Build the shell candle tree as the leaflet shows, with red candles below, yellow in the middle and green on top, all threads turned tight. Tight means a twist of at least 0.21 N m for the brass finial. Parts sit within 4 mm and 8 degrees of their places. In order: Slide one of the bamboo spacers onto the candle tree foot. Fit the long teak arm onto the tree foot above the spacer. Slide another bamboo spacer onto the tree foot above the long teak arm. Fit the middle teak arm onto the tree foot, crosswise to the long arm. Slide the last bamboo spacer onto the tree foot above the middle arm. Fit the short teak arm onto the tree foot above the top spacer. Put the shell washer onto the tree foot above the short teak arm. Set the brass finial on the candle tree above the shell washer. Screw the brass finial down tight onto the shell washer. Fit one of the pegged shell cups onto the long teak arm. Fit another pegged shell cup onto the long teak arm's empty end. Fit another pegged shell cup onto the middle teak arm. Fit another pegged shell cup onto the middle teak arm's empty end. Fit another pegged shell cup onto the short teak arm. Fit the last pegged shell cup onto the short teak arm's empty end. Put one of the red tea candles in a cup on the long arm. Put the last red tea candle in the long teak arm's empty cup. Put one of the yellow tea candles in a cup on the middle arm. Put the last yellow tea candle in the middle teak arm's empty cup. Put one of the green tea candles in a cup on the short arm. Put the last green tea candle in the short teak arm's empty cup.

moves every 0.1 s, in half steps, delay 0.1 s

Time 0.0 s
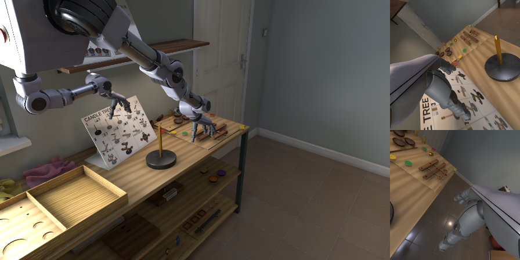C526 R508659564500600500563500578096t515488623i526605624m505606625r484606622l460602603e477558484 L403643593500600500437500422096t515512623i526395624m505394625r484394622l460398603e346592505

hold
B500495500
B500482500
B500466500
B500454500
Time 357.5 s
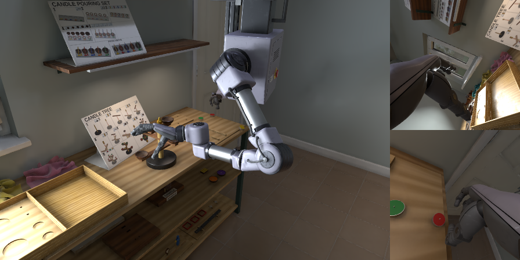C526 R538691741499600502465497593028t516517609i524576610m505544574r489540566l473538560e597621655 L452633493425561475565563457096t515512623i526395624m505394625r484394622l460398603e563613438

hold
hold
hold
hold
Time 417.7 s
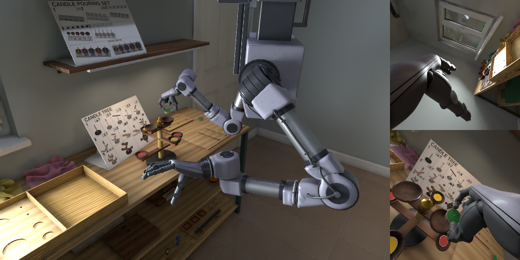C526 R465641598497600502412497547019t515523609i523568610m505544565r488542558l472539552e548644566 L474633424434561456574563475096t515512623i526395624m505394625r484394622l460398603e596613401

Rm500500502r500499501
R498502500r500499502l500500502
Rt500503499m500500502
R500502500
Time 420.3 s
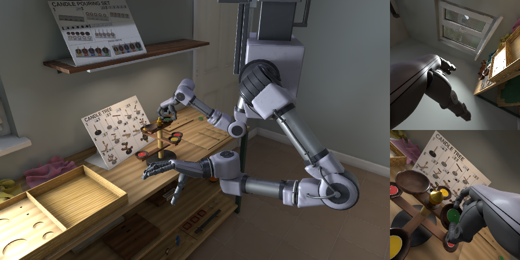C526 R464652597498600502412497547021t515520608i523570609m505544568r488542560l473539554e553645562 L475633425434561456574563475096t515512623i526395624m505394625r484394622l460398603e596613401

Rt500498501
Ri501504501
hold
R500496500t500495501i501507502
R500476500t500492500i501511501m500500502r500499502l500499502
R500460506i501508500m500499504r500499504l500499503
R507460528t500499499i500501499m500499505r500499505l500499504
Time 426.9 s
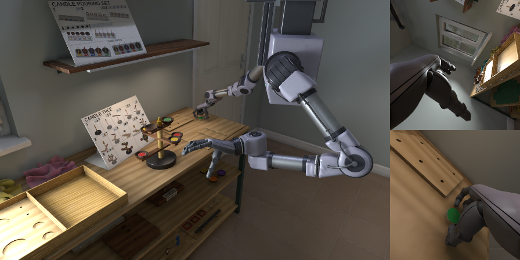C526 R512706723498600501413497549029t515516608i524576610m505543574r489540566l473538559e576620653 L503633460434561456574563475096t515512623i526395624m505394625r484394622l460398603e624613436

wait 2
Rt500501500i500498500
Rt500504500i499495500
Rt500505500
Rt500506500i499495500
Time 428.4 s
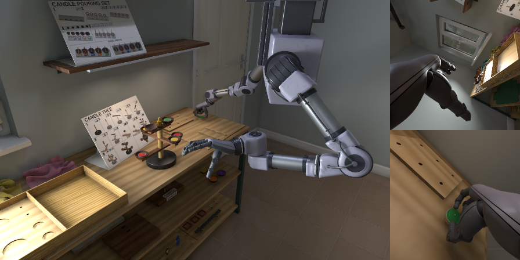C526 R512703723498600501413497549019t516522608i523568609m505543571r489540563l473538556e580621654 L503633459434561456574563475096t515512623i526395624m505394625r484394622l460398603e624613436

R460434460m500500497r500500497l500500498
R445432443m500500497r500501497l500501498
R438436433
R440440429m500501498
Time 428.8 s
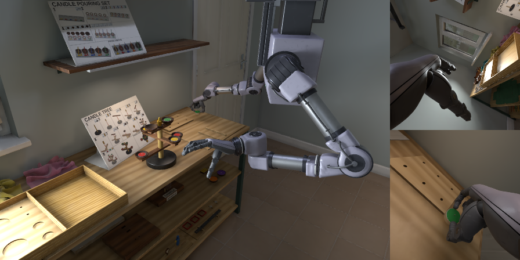C526 R504689715498600502413497549018t515522608i523568610m505543567r489541559l473538554e589621654 L503633460434561456574562475096t515512623i526395624m505394625r484394622l460398603e624613436

R440440425
R442442425m500501499r500501499l500501499
R442442423
R444444421
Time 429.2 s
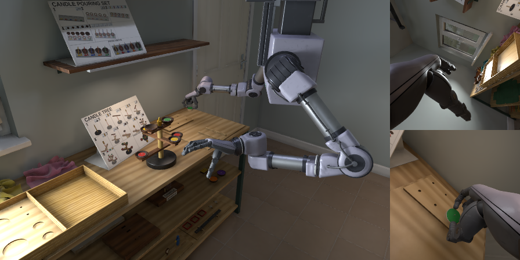C526 R491676699498600502413497549019t515522608i523568610m505544565r488542558l473539553e587625650 L503633460434561456574562475096t515512623i526395624m505394625r484394622l460398603e624613436

R446446419500496500500
R448446417500490500500
R452450420498478500500
R456456426498468500500
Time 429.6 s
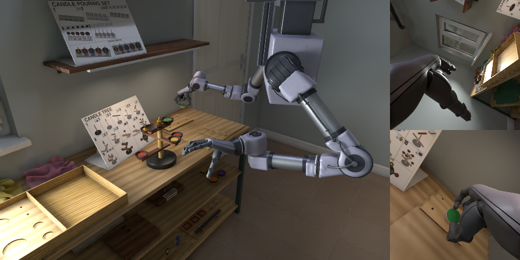C526 R479664682497600502411497546019t515522608i523568610m505545565r488542557l472539552e578630642 L503633459434561456574563475096t515512623i526395624m505394625r484394622l460398603e624613436

R462460432500462498500
R465464436500462498500
R467464438500460500500
R469466438498460500500
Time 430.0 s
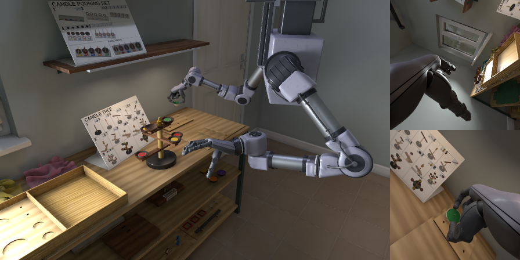C526 R471655666498600501402497522019t515522608i523568610m505545565r488542557l472539552e570631637 L503633460434561456574563475096t515512623i526395624m505394625r484394622l460398603e624613436

R473468439498462500500
R471468437498462500500
R473468437500460500500
R473468435500460500500
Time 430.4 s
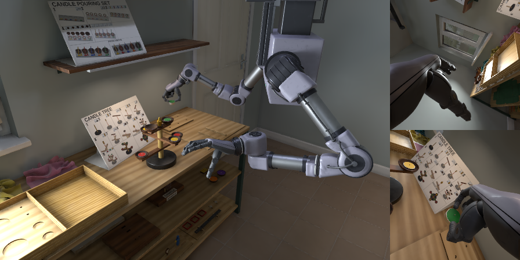C526 R465648653497600500400497493019t515522608i523568610m505545565r488542557l472539552e561630633 L503633460434561456574563475096t515512623i526395624m505394625r484394622l460398603e624613436

R473470433498462500500
R475472433498462500500
R475472433500462500500
R475472433500460500500
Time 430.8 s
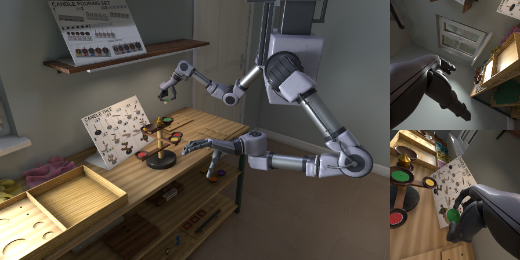C526 R459641639497600499407497464019t515522608i523568610m505545565r488542557l472539552e551628626 L503633460434561456574563475096t515512623i526395624m505394625r484394622l460398603e624613436

R477474433500462498500
R478474431500462498500
R480476431498462500500
R480476429498460500500
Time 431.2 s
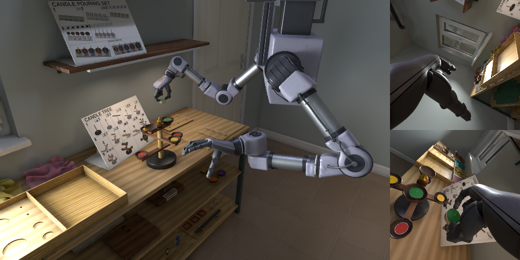C526 R454636624498600499421498439019t515522608i523568610m505545565r488542557l472539552e540623618 L503633460434561456574563475096t515512623i526395624m505394625r484394622l460398603e624613436

R480478429500460500500
R480480427500460500500
R482484425500462500500
R484486425500462500500
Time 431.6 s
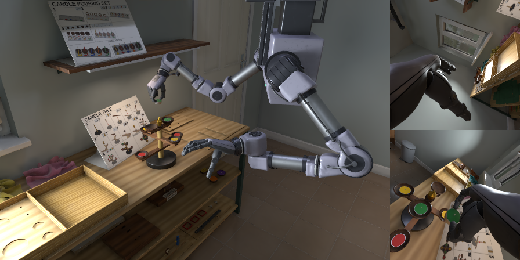C526 R450631609498600498442497418019t515522608i523568610m505545565r488542557l472539552e531617609 L503633459434561456574563475096t515512623i526395624m505394625r484394622l460398603e624613436

R486490425500462500500
R488492425498460500500
R490500424498460500500
R490506424500462500500
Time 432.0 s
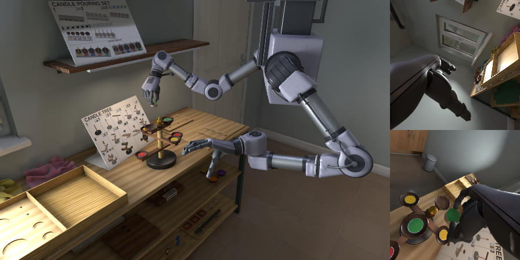C526 R447629592499600497468497405019t515522608i523568610m505545565r488542557l472539552e524610599 L503633460434561456574563475096t515512623i526395624m505394625r484394622l460398603e624613436

R492522424500462500500
R494536428500464500500
R497552442500472500500
R498556464500484500500
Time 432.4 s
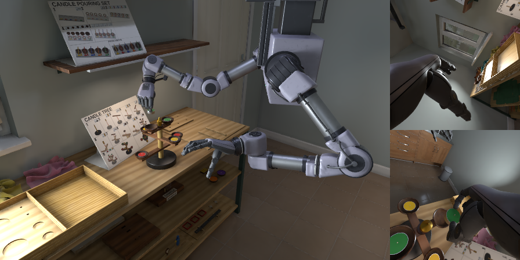C526 R445633576500600497497497400019t515522608i523568610m505545565r488542557l472539552e519603589 L503633460434561456574563475096t515512623i526395624m505394625r484394622l460398603e624613436

R501548484500492500500
R500526496
R500510500
hold
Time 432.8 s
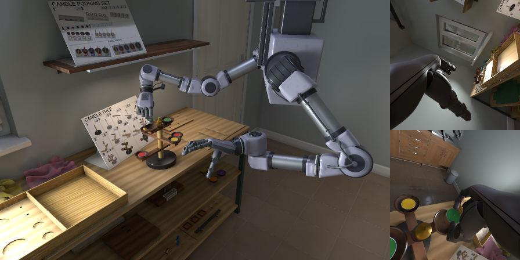C526 R445643571500600497505497400019t515522608i523568610m505545565r488542557l472539552e519602587 L503633460434561456574563475096t515512623i526395624m505394625r484394622l460398603e624613436

R500500500
hold
R500502500
R502512500
R502526502
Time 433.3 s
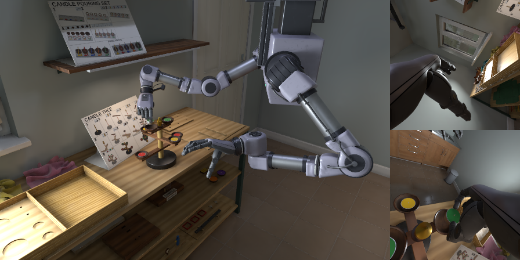C526 R445644571500600497504497400019t515522608i523568610m505545565r488542557l472539552e519602587 L503633460434561456574563475096t515512623i526395624m505394625r484394622l460398603e624613436

R502534502
R500534502
R500526502
R500518500
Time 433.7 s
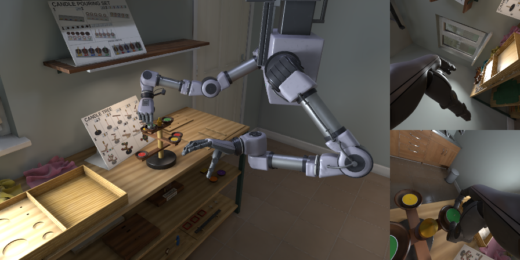C526 R445651572500600497504497400019t515522608i523568610m505545565r488542557l472539552e519603587 L503633460434561456574562475096t515512623i526395624m505394625r484394622l460398603e624613436

hold
R500502500
hold
hold
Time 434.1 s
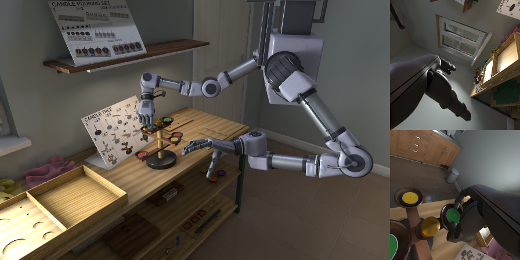C526 R445652572500600497504497400019t515523608i523568610m505545565r488542557l472539552e519603587 L503633460434561456574563475096t515512623i526395624m505394625r484394622l460398603e624613436

Rt501502499i500496498
Rt500501500i500499500
Rt500499500i500501500
hold
Rt500498500i500502500
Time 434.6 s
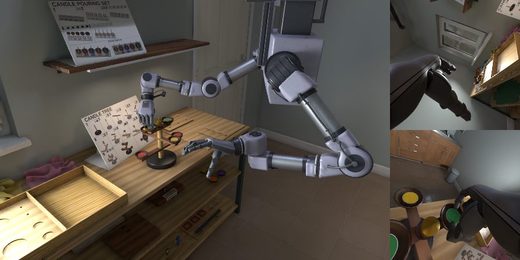C526 R445652572500600497504497400019t515522608i523569610m505545565r488542557l472539552e519604587 L503633460434561456574563475096t515512623i526395624m505394625r484394622l460398603e624613436

Rt500498500i500502500
Rt500497500i500502500
Ri500502500
Ri500502500
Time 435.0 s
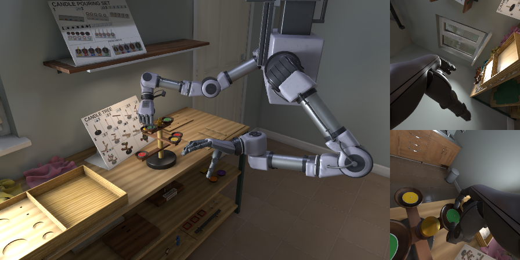C526 R445652572500600497504497400022t515521608i523570610m505545565r488542557l472539552e519604587 L503633460434561456574563475096t515512623i526395624m505394625r484394622l460398603e624613436

hold
R500502500
Rt500499501
hold
R500496500
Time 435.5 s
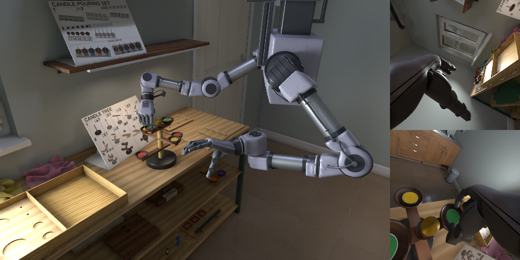C526 R445652572500600497504497400024t515519608i523572610m505545565r488542557l472539552e519603587 L503633460434561456574563475096t515512623i526395624m505394625r484394622l460398603e624613436

R502482500i500500501
R500468500
R500466502t500501500i500501500m500499504r500499503l500499503
R500472502t500502499i500500499m500500506r500499505l500499504
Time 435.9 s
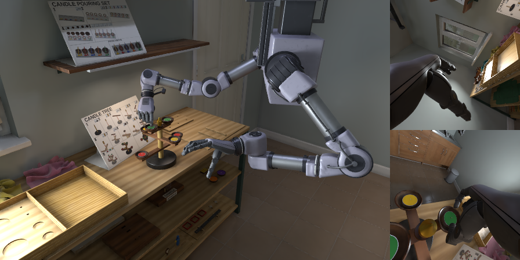C526 R445647572500600497504497400024t515519609i523572611m505545565r488542557l472539552e520604587 L503633460434561456574563475096t515512623i526395624m505394625r484394622l460398603e624613436

R500486500m500500506r500498506l500498505
Rm500500505r500499505l500499504
R500500500t500501500m500499504r500499504l500499503
Rl500500502
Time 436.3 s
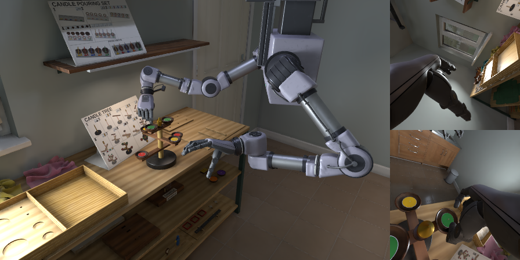C526 R445645572500600497504497400022t515520608i523572610m505544572r489540564l473537558e519603587 L503633460434561456574563475096t515512623i526395624m505394625r484394622l460398603e624613436

R500496500t500498500i500503500
R500486500t500494501i500506501
R500474500t500491506i501509506
R500464500t500489510i501510510
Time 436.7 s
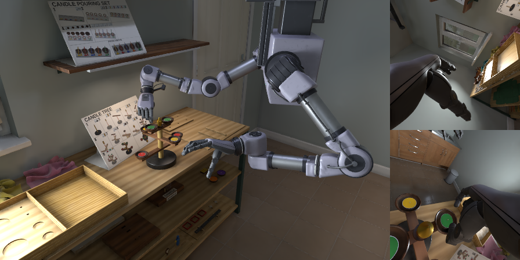C526 R445643572500600497504497400027t515517609i524576610m505543574r489540566l473538559e519603587 L503633460434561456574563475096t515512623i526395624m505394625r484394622l460398603e624613436

R500460500t500489513i501511513
R500466500t500489510
R500480500t500491506i500506505
R500492500t500489502i501509502
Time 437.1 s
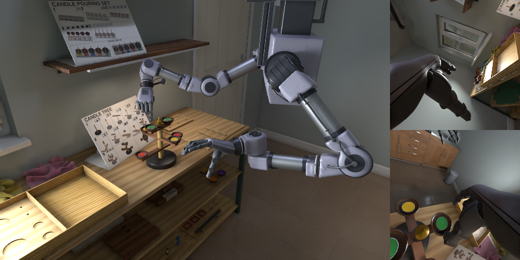C526 R445635572500600497504497400048t515503623i524589624m505543574r489540566l473538559e518601587 L503633460434561456574563475096t515512623i526395624m505394625r484394622l460398603e624613436

Rt500489501i501513501
Rt500489499
Ri501507499
hold
hold
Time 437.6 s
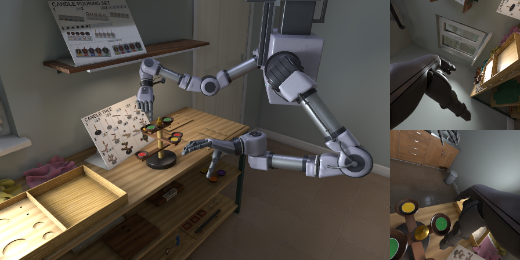C526 R445635572500600497504497400070t515488623i526604625m505543574r489540566l473538559e518601587 L503633460434561456574563475096t515512623i526395624m505394625r484394622l460398603e624613436

R505500518500504500500
R510500540500510500500
R515500553500520500500
R519500555500530500500
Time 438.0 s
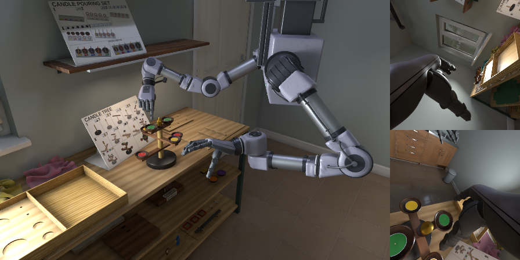C526 R447635577500600497499497400071t515488623i526604625m505543574r489540566l473538559e519603589 L503633460434561456574563475096t515512623i526395624m505394625r484394622l460398603e624613436

R525502555500534500500
R531502554500536500500
R533502552500536500500
R537500550500536500500
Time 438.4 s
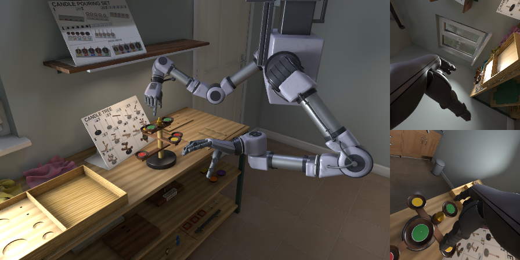C526 R452635589498600497473497404071t515488623i526604625m505543574r489540566l473538559e527614595 L503633460434561457574562475096t515512623i526395624m505394625r484394622l460398603e624613436

R540500546500534498500
R544502544500534498500
R548502540500536500500
R554500535500536500500
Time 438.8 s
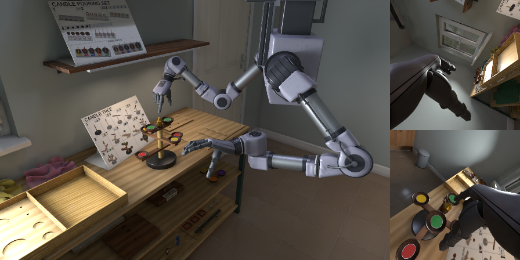C526 R461635599498600498449497414071t515488623i526604625m505543574r489540566l473538559e537624601 L503633460434561457574563475096t515512623i526395624m505394625r484394622l460398603e624613436

R556500529500534500500
R559502525500532498500
R577502520500524498500
R593502515500514500500
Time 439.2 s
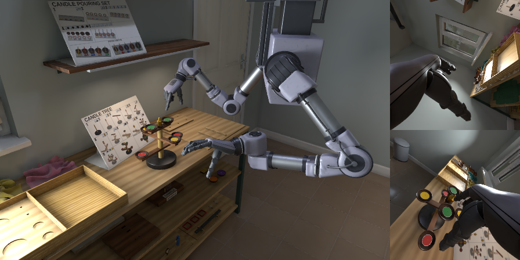C526 R474635605497600498429497430071t515488623i526604625m505543574r489540566l473538559e550633605 L503633460434561457574562475096t515512623i526395624m505394625r484394622l460398603e624613436

R596500505
R590500495
R570500490
R548502492
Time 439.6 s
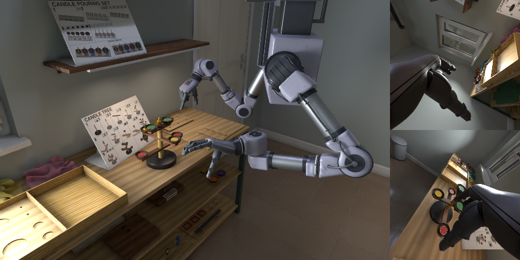C526 R494635606496600499426497433071t515488623i526604625m505543574r489540566l473538559e568640612 L503633460434561457574562475096t515512623i526395624m505394625r484394622l460398603e624613436

R524502495
R506500498
hold
hold
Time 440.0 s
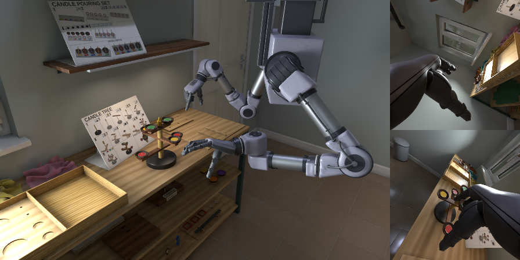C526 R498635605497600499426497432071t515488623i526604625m505543574r489540566l473538559e574641613 L503633460434561456574563475096t515512623i526395624m505394625r484394622l460398603e624613436

hold
hold
hold
hold
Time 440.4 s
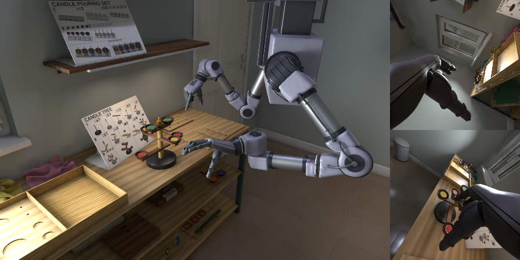C526 R498635605497600498426497432071t515488623i526604625m505543574r489540566l473538559e574641613 L503633460434561456574563475096t515512623i526395624m505394625r484394622l460398603e624613436

hold
hold
hold
hold
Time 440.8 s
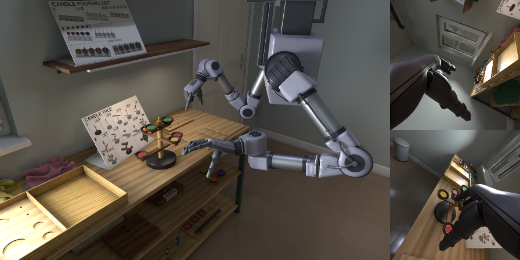C526 R498635605497600498426497432071t515488623i526604625m505543574r489540566l473538559e574641613 L503633460434561456574563475096t515512623i526395624m505394625r484394622l460398603e624613436

done
